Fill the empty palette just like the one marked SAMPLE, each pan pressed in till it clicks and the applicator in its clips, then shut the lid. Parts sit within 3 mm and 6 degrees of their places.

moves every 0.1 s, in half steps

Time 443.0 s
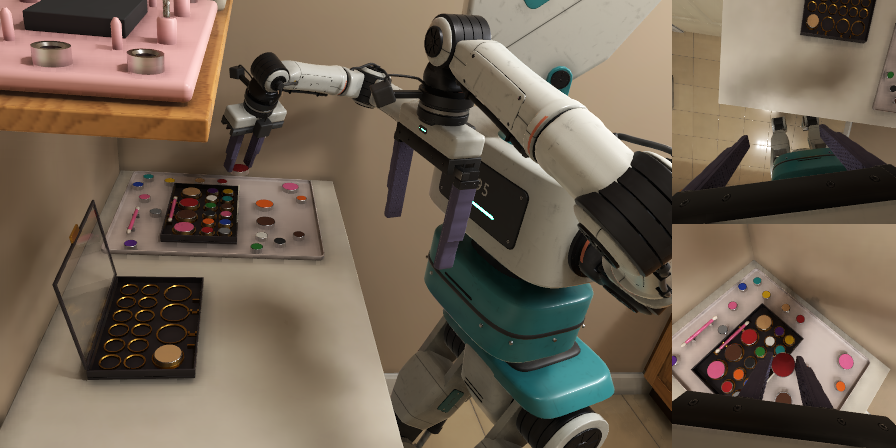C529 R457643557474592530575500566042e530597589 L538603425500600500460500592128e569553359

R488480388498482499500
R488484388498482499500
R488488388497484501500e442444451
R488490388498484499500
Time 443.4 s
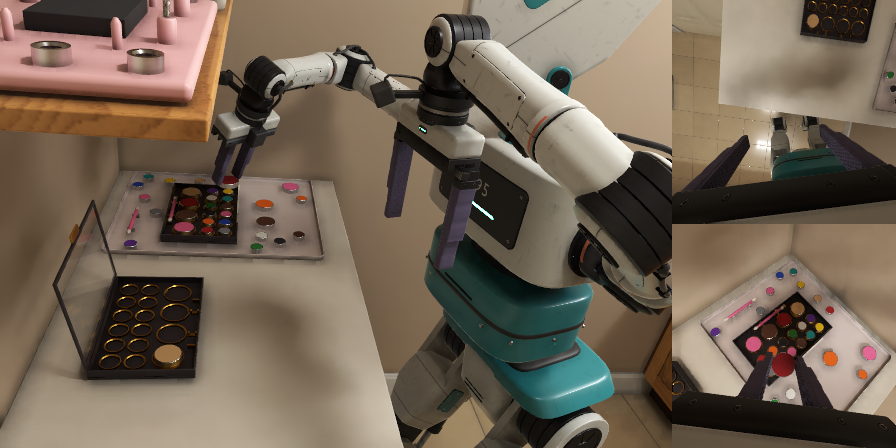C529 R455640533471592526566500575042e516585580 L538603425500600500460500592128e569553359

R488492388500482500500
R489496386498482499500
R489500386497482501500
R489502386497482501500e454466421
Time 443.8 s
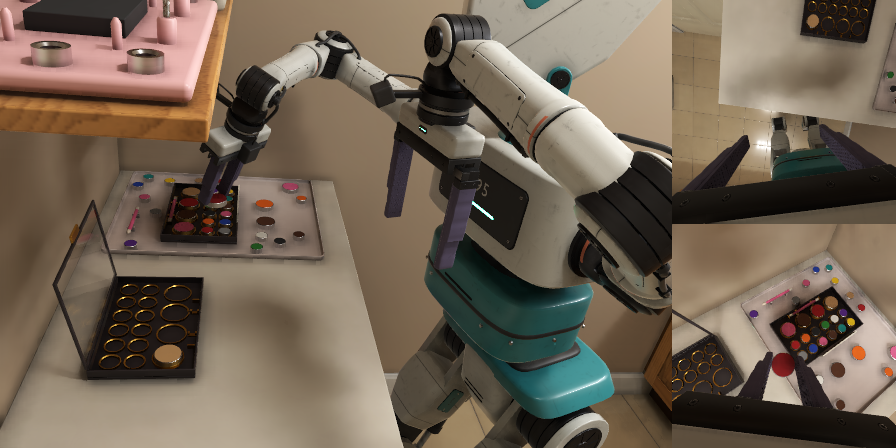C529 R452640508468592522556500583042e504576565 L538603425500600500460500592128e569553359

R489504386499482502500
R488506388499482502500
R488510388498484499500
R488514388498484499500
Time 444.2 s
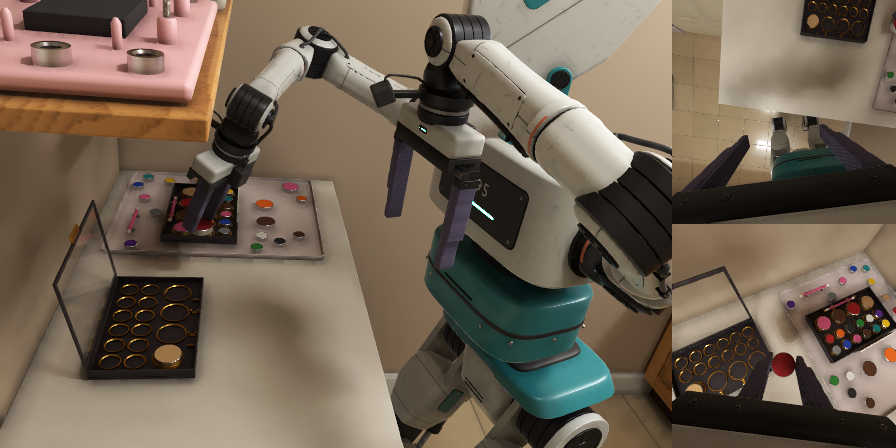C529 R450641483466592518545499589042e495571545 L538603425500600500460500592128e569553359

R488520388497482501500e475496411
R488524390497482501500
R489530392499482502500
R490538395499484502500
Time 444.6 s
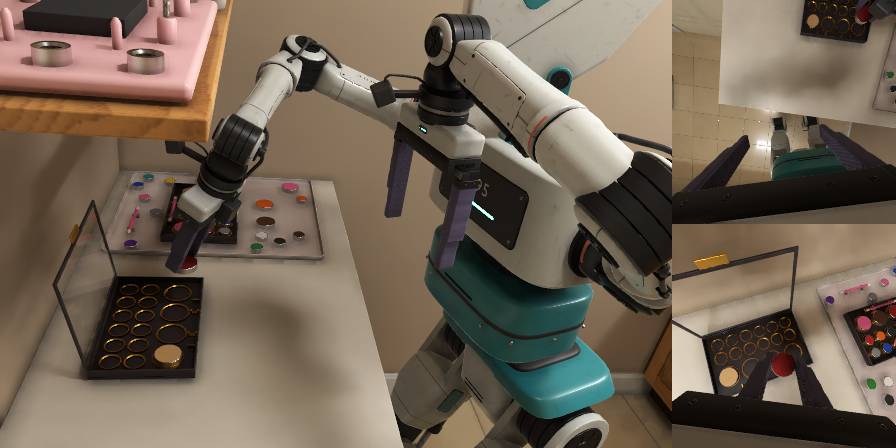C529 R447647459464592513533499594042e489572525 L538603425500600500460500592128e569553359

R490548399499484502500
R491556419497486501500
R492562445497492501500
R494556472499496502500
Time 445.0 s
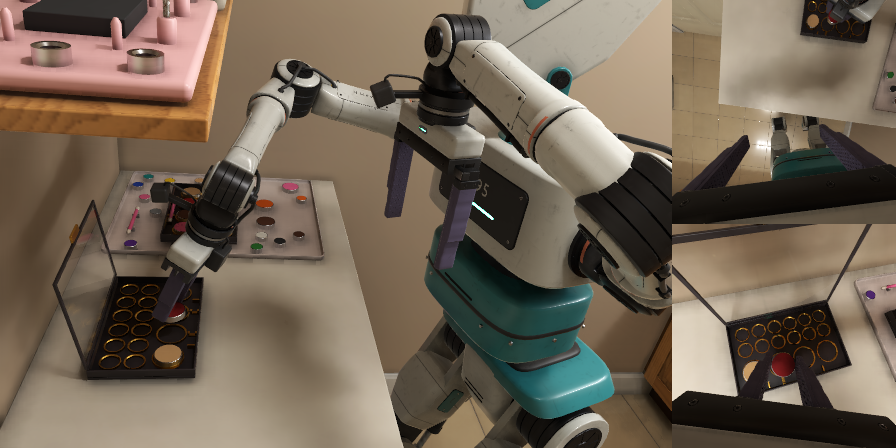C529 R446660443463592510526500597042e488580509 L538603425500600500460500592128e569553359

R497540490499498502500
R498522499
R499510502
R499502502
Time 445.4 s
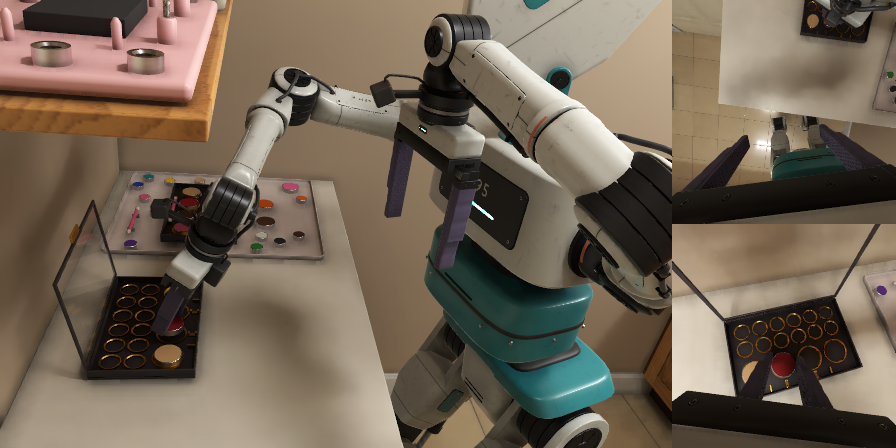C529 R446664443462592510525500597042e487583507 L538603425500600500460500592128e569553359

hold
hold
R500508500
R502516501
R502518501
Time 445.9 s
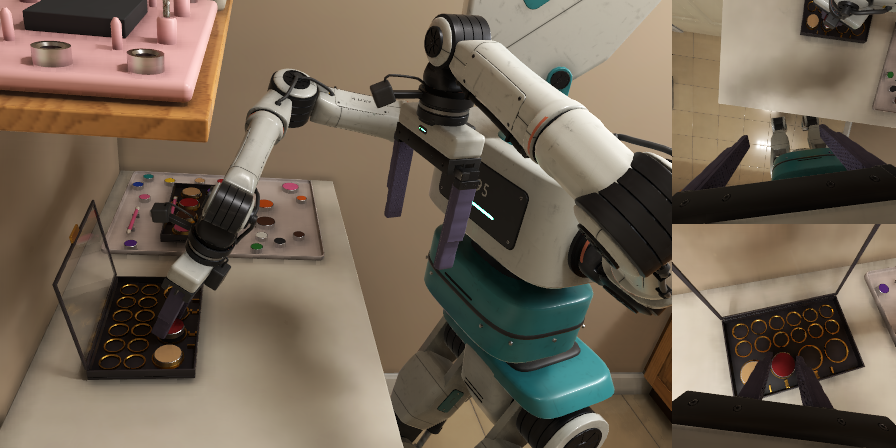C529 R446666443462592510525500597042e487584507 L538603425500600500460500592128e569553359

R502514501
R500516500
R500518500
R500514500
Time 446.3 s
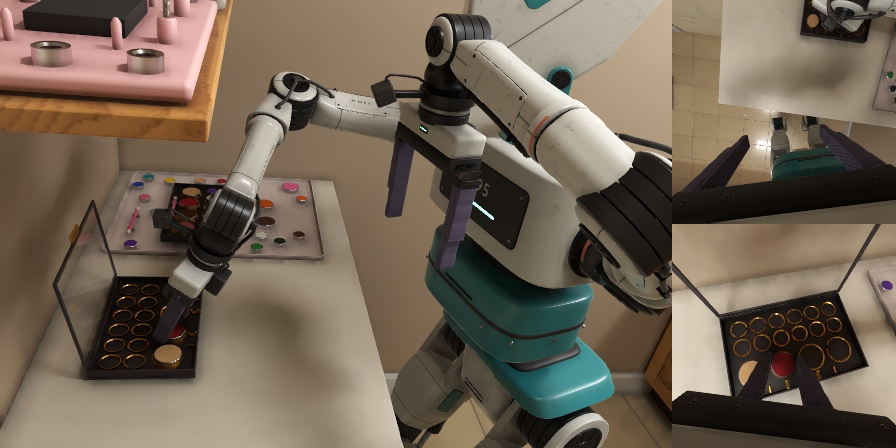C529 R446668443462592510525500597042e487585507 L538603425500600500460500592128e569553359

hold
R499508502
R499504502
R499502502
hold
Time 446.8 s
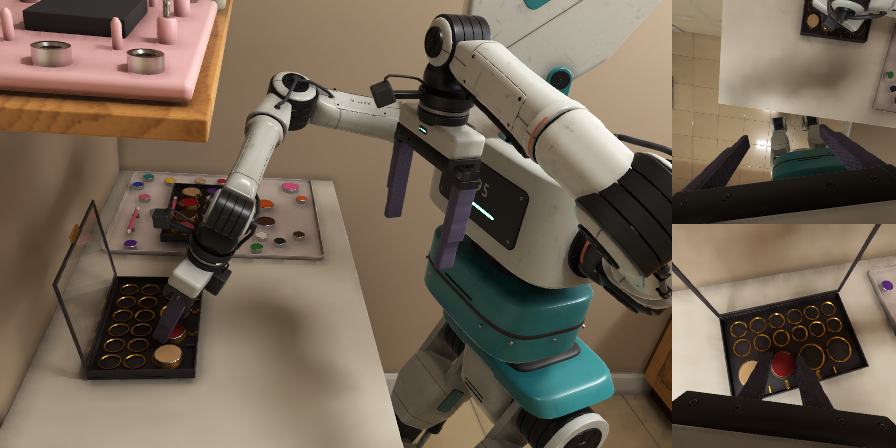C529 R446668443462592510525500597042e487585507 L538603425500600500460500592128e569553359

hold
R500502500500500500514
R500502500500500500506
hold
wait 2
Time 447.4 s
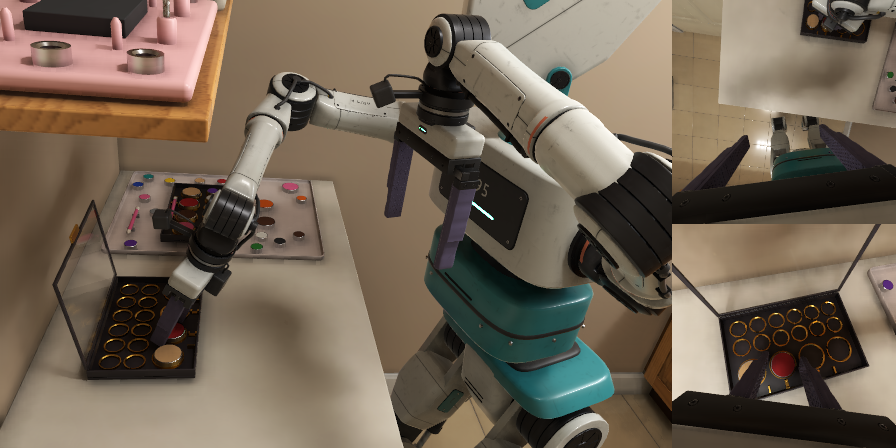C529 R446669443462592510525500597053e487585507 L538603425500600500460500592128e569553359

hold
hold
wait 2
R498480499500500500505
R500460504e503474508
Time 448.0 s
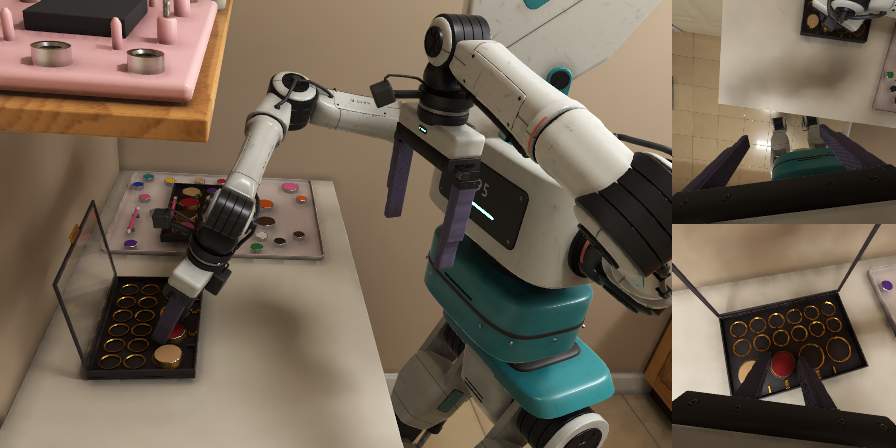C529 R446667443462592510525500597048e487584507 L538603425500600500460500592128e569553359

R508452529500506500500e503464525
R516458558500512500500
R521470582501518498500
R526482598501522498500
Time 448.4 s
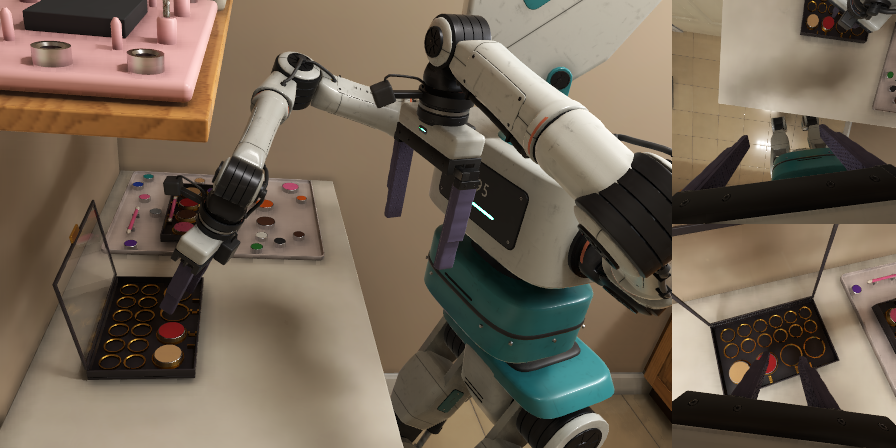C529 R449658454463592512533501594053e488577517 L538603425500600500460500592128e569553359

R529490606501522498500
R529494606501524498500
R529496606501524498500
R531498607503524499500
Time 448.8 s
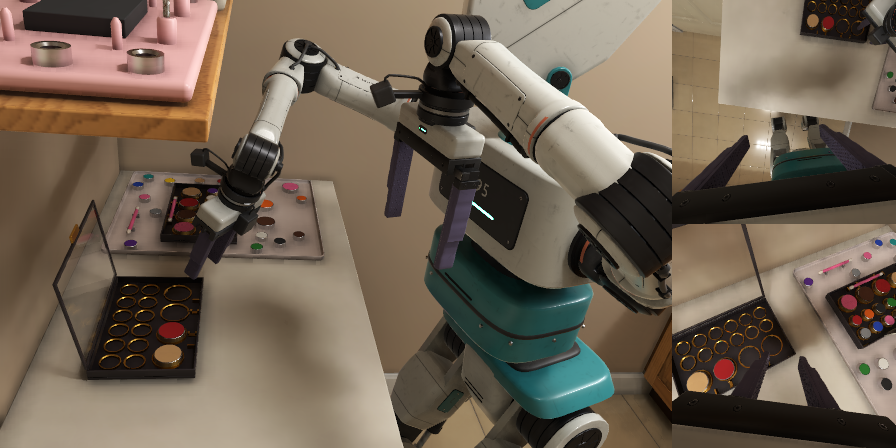C529 R455656477466592518548501588053e490576536 L538603425500600500460500592128e569553359

R530496609503524499500e526500581
R529496606503524499500e531500583
R529496606501524498500e538508584
R529498606500524500500e543518586
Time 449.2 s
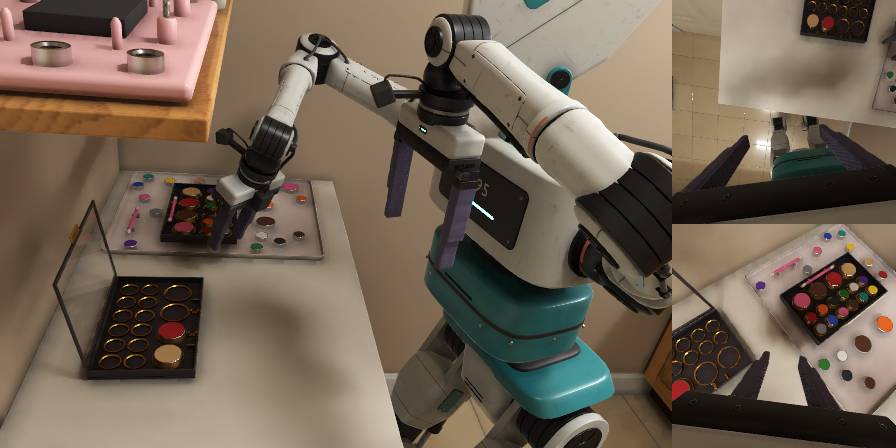C529 R462655500470592524563501578053e498576555 L538603425500600500460500592128e569553359

R531498607503524499500e549520584
R531498607503524499500
R529500606503524499500
R529500606503522499500
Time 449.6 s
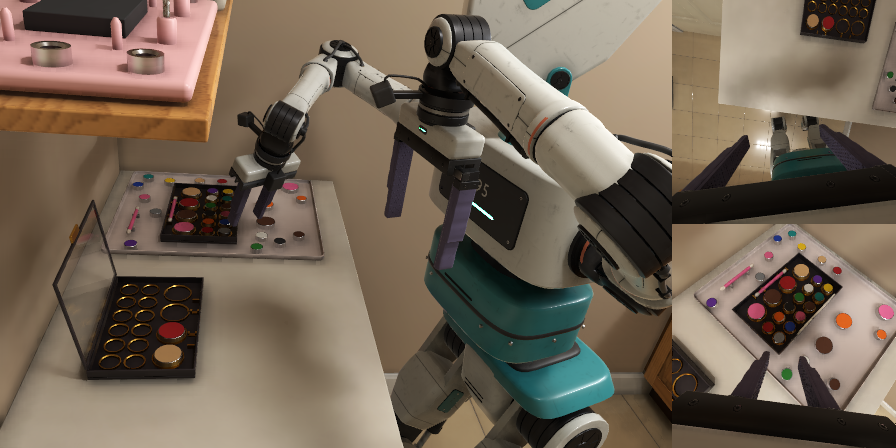C529 R469655523474592529576501566053e510583574 L538603425500600500460500592128e569554359

R529504606503522499500
R530510602503522499500
R524520581502518501500
R515530553502514501500
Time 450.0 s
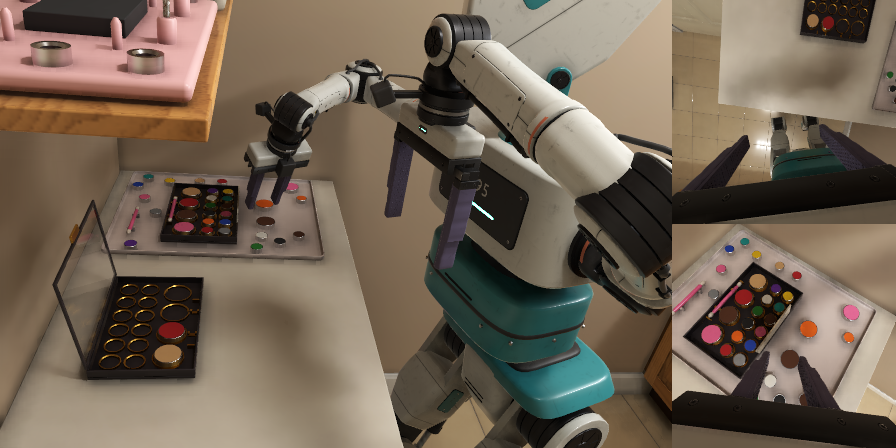C529 R475657543479592532584501554053e526595587 L538603425500600500460500592128e569554359

R509532527
R503528510
R499516502
hold
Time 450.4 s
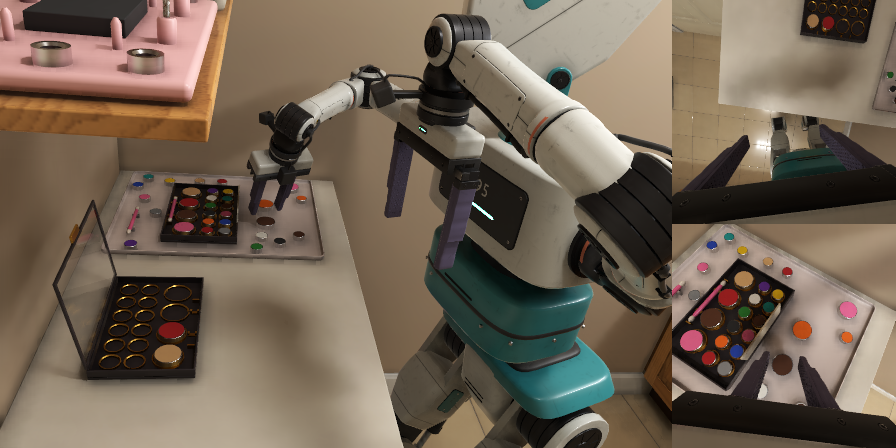C529 R476663547480592534586500551053e528598588 L538603425500600500460500592128e569553359

hold
hold
R500516500
R500532500
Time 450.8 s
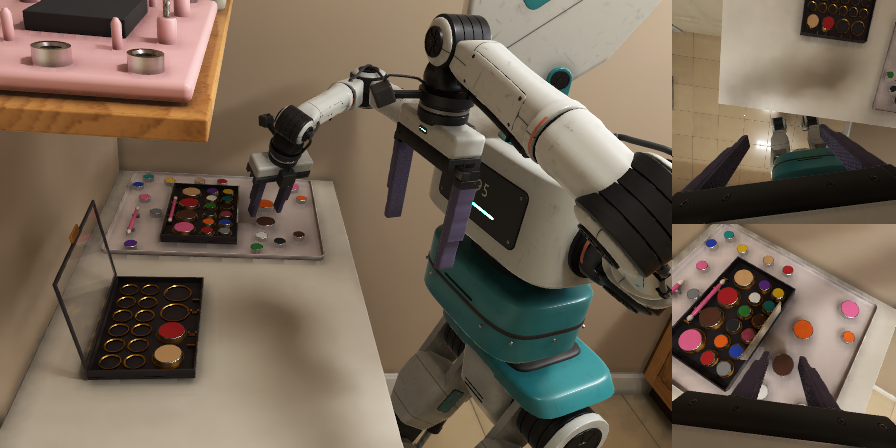C529 R476665547480592534586500551053e528597588 L538603425500600500460500592128e569553359

R500532500
R500524500
R500514500
hold
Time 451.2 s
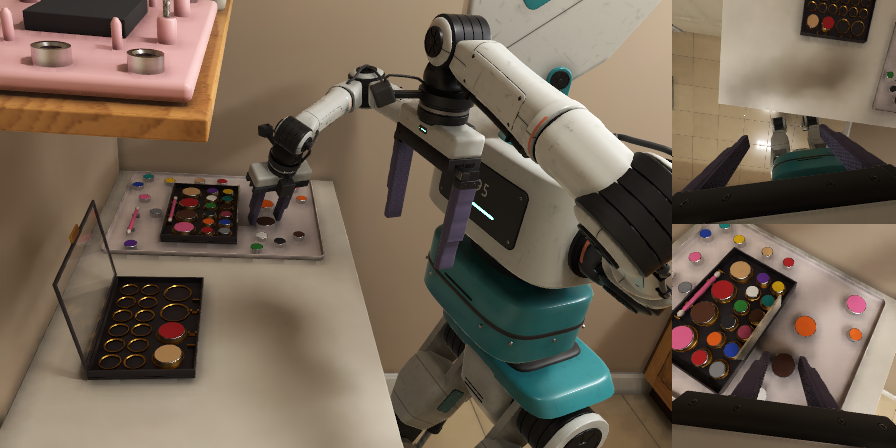C529 R476670547480592534586500551053e528598588 L538603425500600500460500592128e569553359

hold
hold
R500500500498500499460
R500500500500500500460
R500500500500500500460
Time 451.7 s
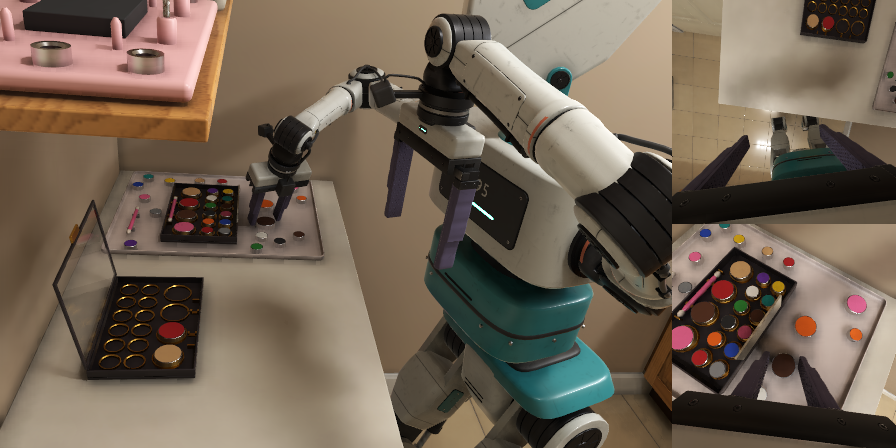C529 R476670547480592534586500551053e528598588 L538603425500600500460500592128e569553359

hold
hold
hold
hold
R500500500500500500460
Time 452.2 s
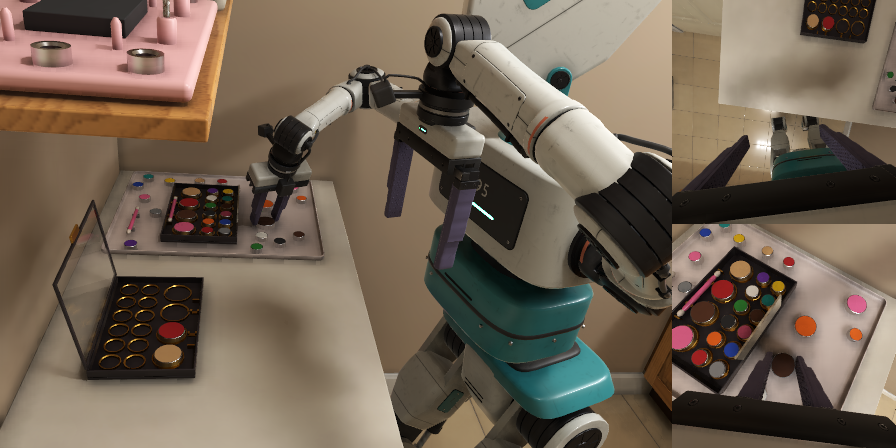C529 R476670547480592533586500551042e528598588 L538603425500600500460500592128e569553359

R500500500500500500490
R500500500500500500490
R500488500500500500490
R500470500
R500460483500496500500
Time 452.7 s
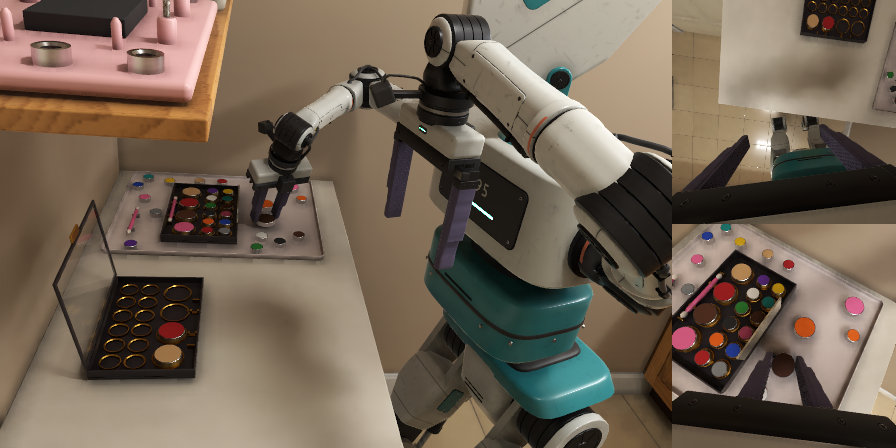C529 R476667547480592533586500551042e528598588 L538603425500600500460500592128e569553359

R498460450500488500500
R495466421500480500500
R493476405501474498500
R489484399501472498500
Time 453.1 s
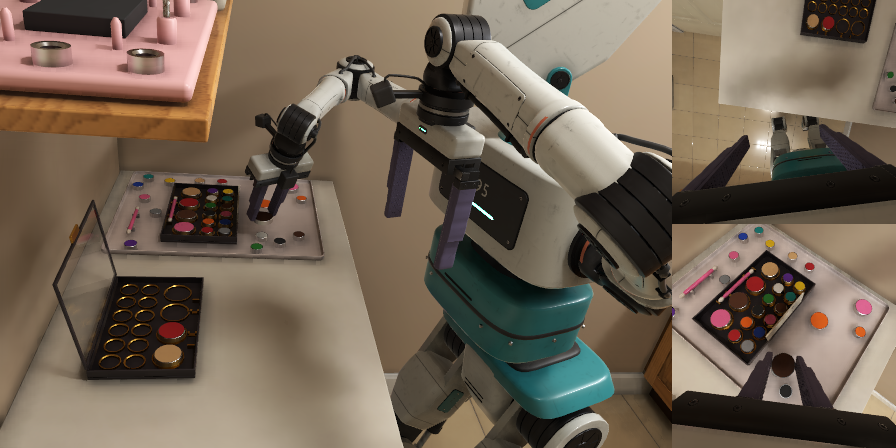C529 R475659532476592531578500562042e517590581 L538603425500600500460500592128e569553359

R481488396500472500500
R477490396497474501500
R472494396497474501500
R467496399498474499500
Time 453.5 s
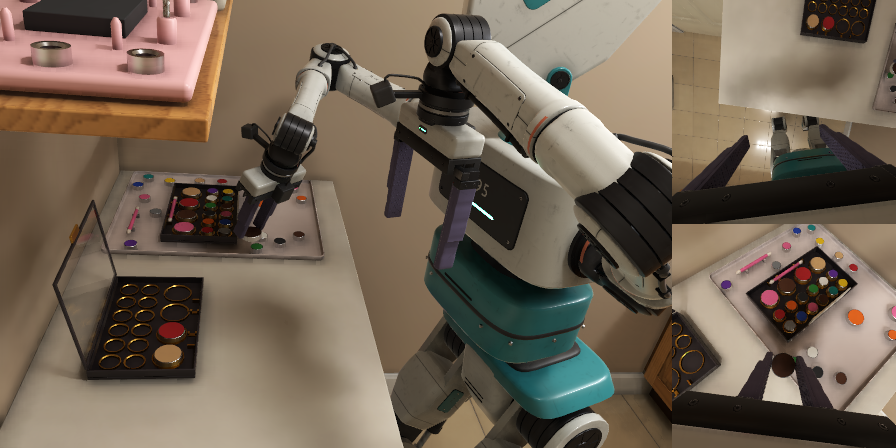C529 R470657509470592526564500577042e502582565 L538603425500600500460500592128e569553359

R463496397498474499500
R460498400497474501500
R457500403499474502500
R454502404499476502500
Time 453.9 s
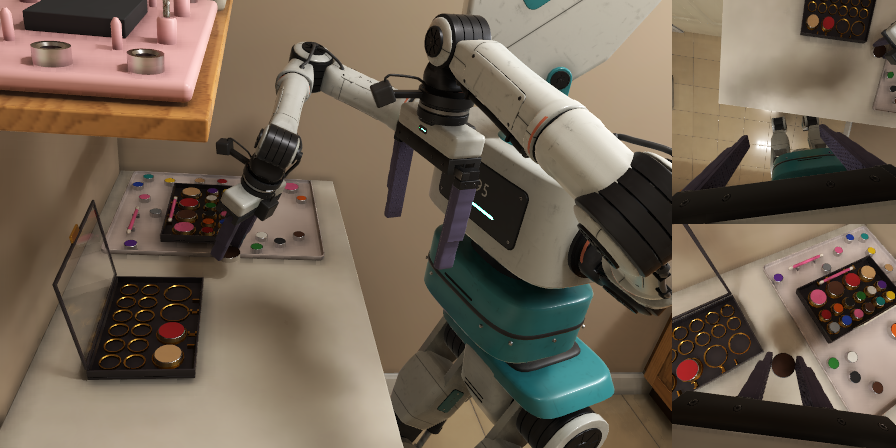C529 R461657487466592520548499587042e493580547 L538603425500600500460500592128e569553359

R450504405497476501500
R446506408497476501500
R445508410499478502500e485502425
R450512420499480502500
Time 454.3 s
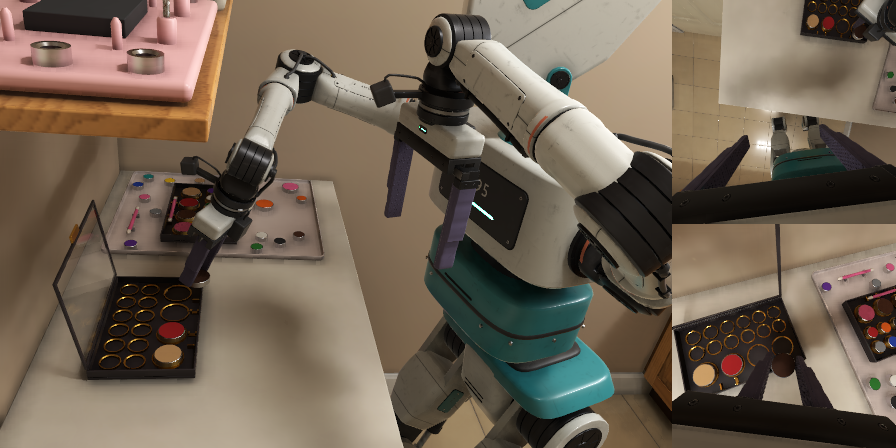C529 R450658467464592513533499594042e488580530 L538603425500600500460500592128e569553359

R457518436499484502500
R471524460497490501500
R486526486
R496520500499498502500
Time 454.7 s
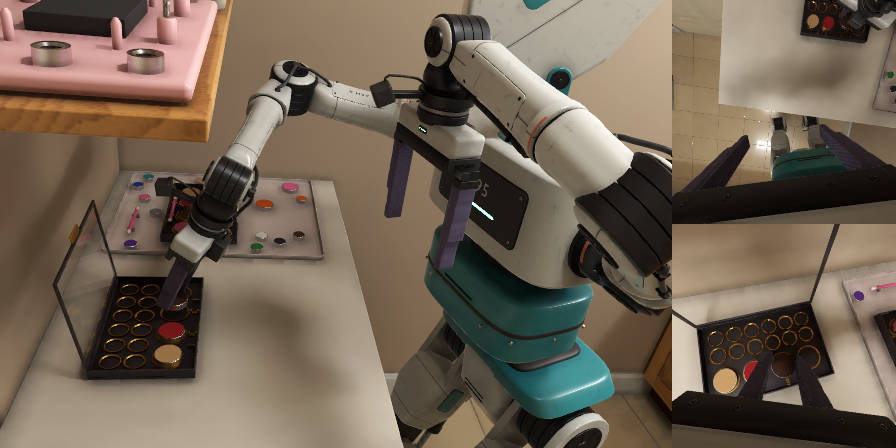C529 R444663457463592510525500597042e486584521 L538603425500600500460500592128e569553359

hold
R499502502
hold
hold
R500508500
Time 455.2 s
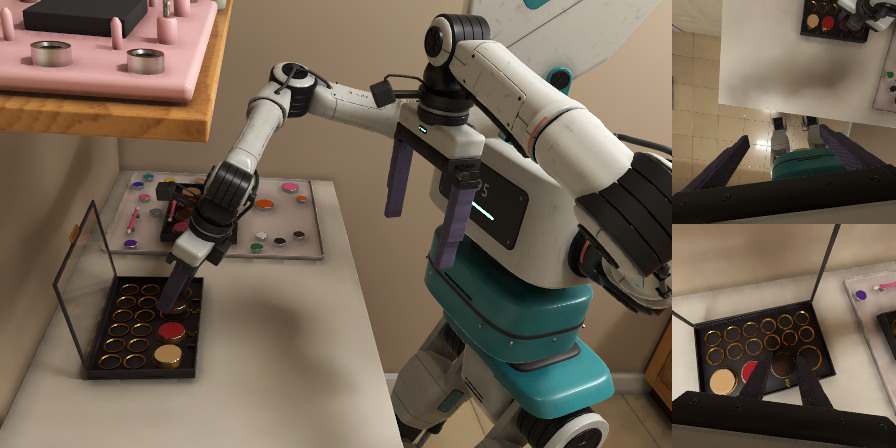C529 R444664457462592510525500597042e486584522 L538603425500600500460500592128e569553359

R500516500
R500518500
R500516500
R500516500
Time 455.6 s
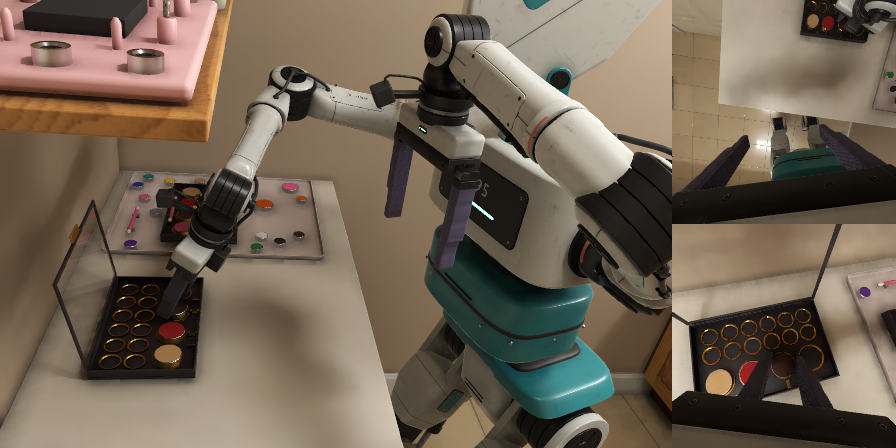C529 R444668457462592510525500597042e486586521 L538603425500600500460500592128e569553359

R500516500
R500514500
R500512500
R500508500
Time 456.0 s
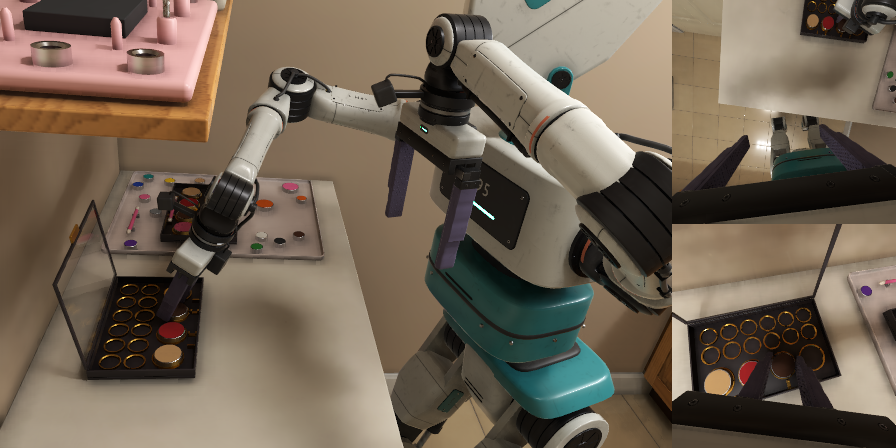C529 R444669457462592510525500597042e486587521 L538603425500600500460500592128e569553359

R500504500
R500502500
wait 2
R500502500500500500514
R500502500500500500506
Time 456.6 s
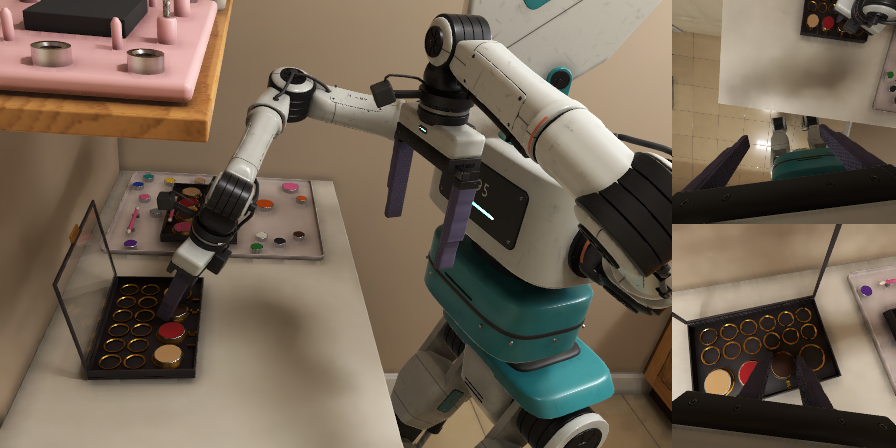C529 R444669457462592510525500597042e486586521 L538603425500600500460500592128e569553359

hold
hold
hold
hold
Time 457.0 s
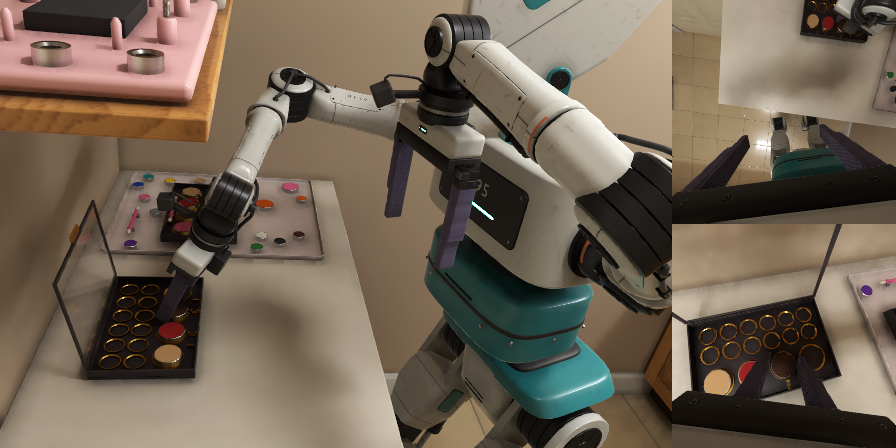C529 R444669457462592510525500597048e486587521 L538603425500600500460500592128e569553359

R498500499500500500497
hold
hold
R500500500500500500509
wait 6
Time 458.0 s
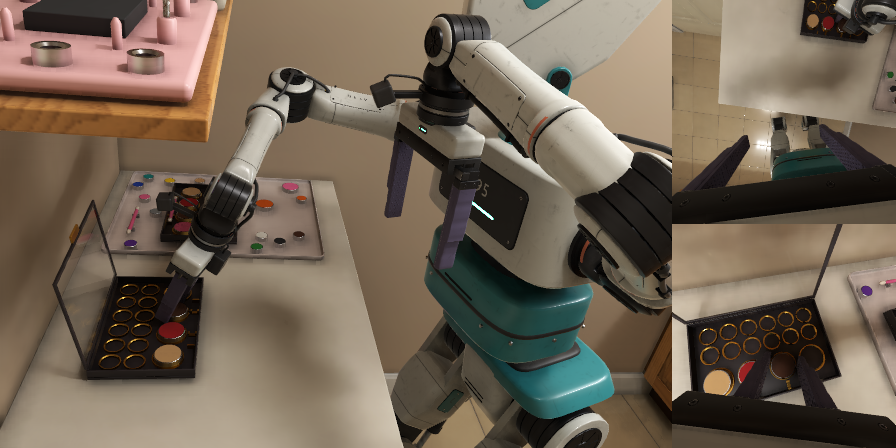C529 R443669457462592510525500597048e486587521 L538603425500600500460500592128e569553359

R500480500500500500514
R502462505500502500505
R510454530500510500500
R518460563500518500500
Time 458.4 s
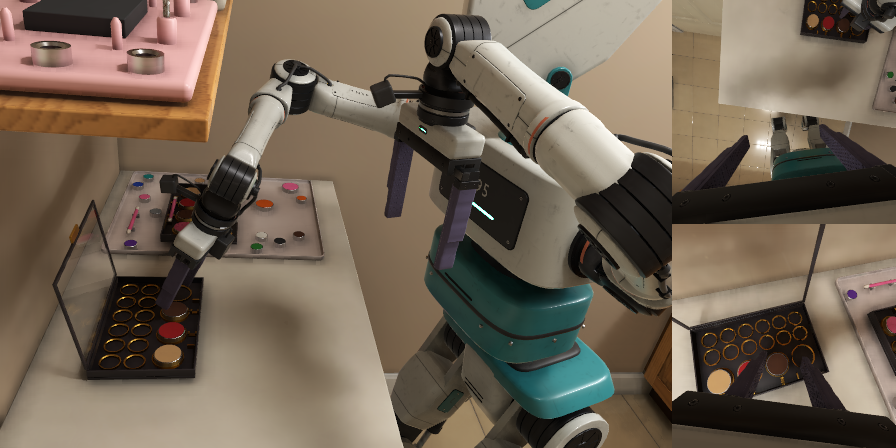C529 R445661462462592511530500596062e487583524 L538603425500600500460500592128e569553359

R526468588500524500500e513476570
R529476600501528498500e517480576
R530482604501530498500e521486577
R532486605501532498500
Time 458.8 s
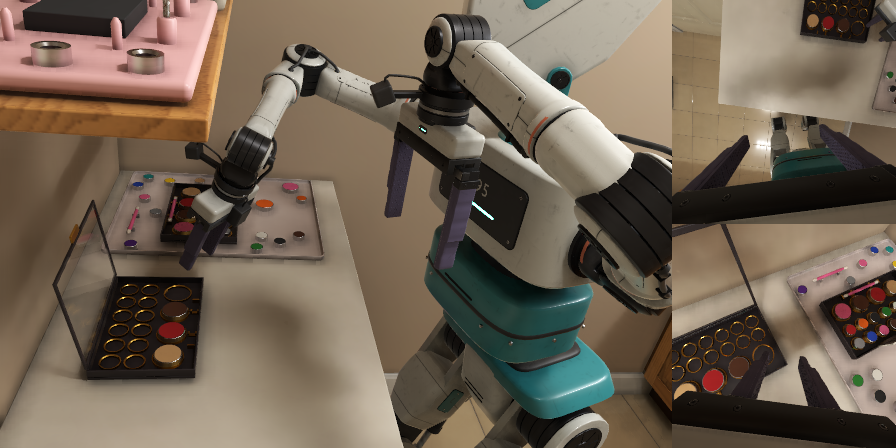C529 R451656483465592518548501587053e490579540 L538603425500600500460500592128e569553359

R533490606501532498500
R533490606501530498500
R533492608503530499500
R533494608503532499500
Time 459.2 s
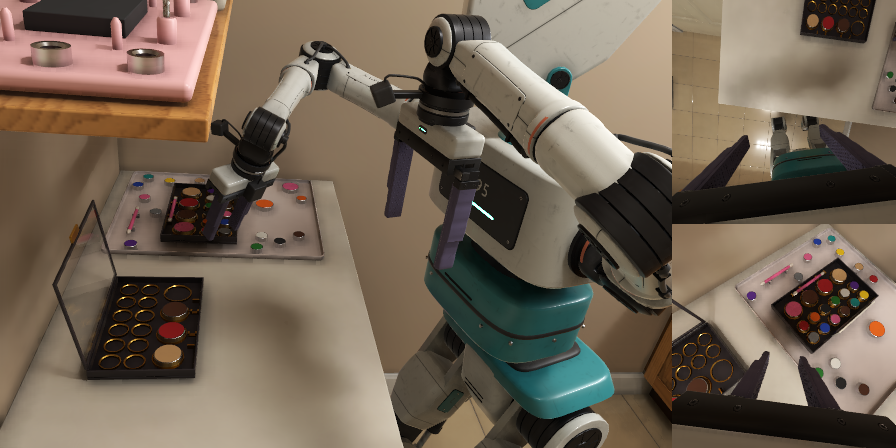C529 R459654506471592525567501574053e498581558 L538603425500600500460500592128e569553359

R533496608503532499500
R533494606503532499500
R533496606501530498500
R532498605500530500500
